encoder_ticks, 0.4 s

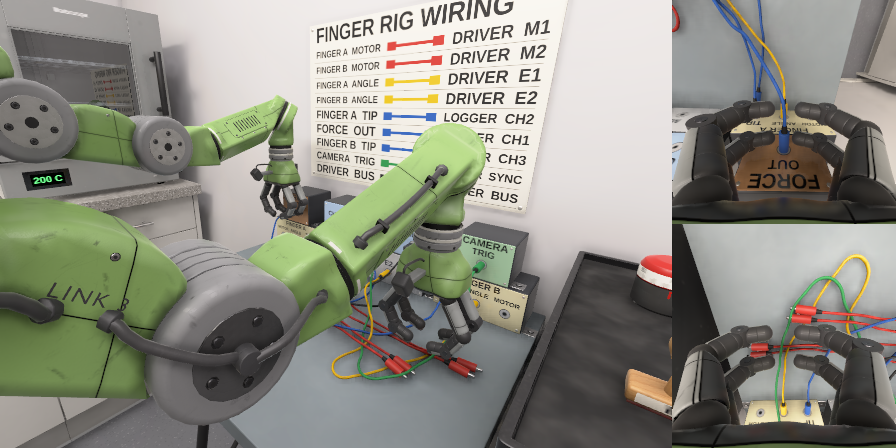R joints 7 -13 55 70 122 146 26, 477 -242 59, 0 0 -100, 1 100 0, 21, tips 19 -18 131, 18 18 131, -18 18 131, -18 -18 131. L joints 4 30 34 42 131 133 36, 638 240 104, 0 0 -100, 0 100 0, 19, tips 18 18 130, 18 -17 130, -18 -17 130, -18 17 130. Torso joints 731. Base. Camera 86 -402 370, 73 61 -32, 65 -76 1
2123,1897,2673,2846,3435,3705,2339,21,19,-18,131,18,18,131,-18,18,131,-18,-18,131,2098,2395,2429,2520,3539,3561,2462,19,18,18,130,18,-17,130,-18,-17,130,-18,17,130,731,0,0,2048

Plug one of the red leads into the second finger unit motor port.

2123,1897,2673,2847,3435,3706,2339,21,19,-19,131,18,19,131,-18,18,131,-18,-18,131,2098,2393,2430,2520,3538,3562,2461,20,18,19,131,18,-18,130,-18,-19,131,-18,18,130,731,0,0,2048
